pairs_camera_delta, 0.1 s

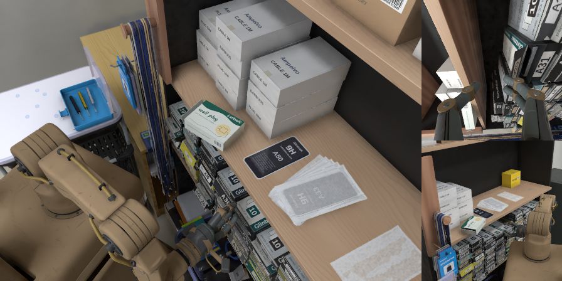R 49 168 838, 70 -53 47, -2 65 76, 36, tips 0 -25 122, 10 25 123, -10 25 123. Camera 1029, 0 -63 -78

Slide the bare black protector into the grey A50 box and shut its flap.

position x=-9 y=-33 z=-11 rotation rx=-1.9 ry=+0.4 rz=+3.6 grip=-1 thumb thumb_x=+0 thumb_y=-1 thumb_z=+0 index index_x=+0 index_y=+0 index_z=+0 middle middle_x=+0 middle_y=+0 middle_z=+0
